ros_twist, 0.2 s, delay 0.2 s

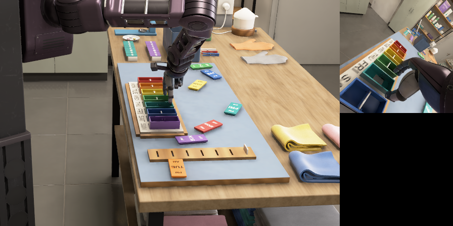R 420 -143 90, 0 0 -100, 54 84 0, 50, tips 13 8 104, 20 71 105, 6 70 105, -8 34 55, -18 33 50. Base. Camera -692 -1379 773, 61 68 -41, 76 -65 5

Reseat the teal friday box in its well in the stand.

twist: {linear: {x: 0.004, y: 0.004, z: -0.044}, angular: {x: 0.00, y: 0.00, z: 0.00}}
gripper: {position: 0.042}
thumb: {thumb_x: 0.000, thumb_y: 0.006, thumb_z: 0.000}
index: {index_x: 0.000, index_y: -0.008, index_z: 0.000}
middle: {middle_x: -0.002, middle_y: -0.008, middle_z: 0.000}
ring: {ring_x: 0.000, ring_y: 0.000, ring_z: 0.000}
little: {little_x: 0.000, little_y: 0.000, little_z: 0.000}
cmd_vel: {linear: {x: 0.000, y: 0.000}, angular: {z: 0.00}}
